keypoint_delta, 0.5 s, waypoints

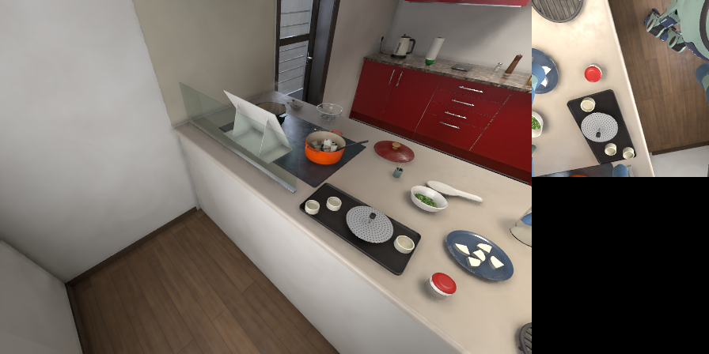R 482 294 155, 0 100 0, -100 0 3, 142, tips 0 -82 147, 71 41 147, -71 41 147. Base. Camera 719, 0 66 75, 100 0 0

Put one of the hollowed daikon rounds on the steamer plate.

R500520520480500482520500518t500512500i490494500m510494500
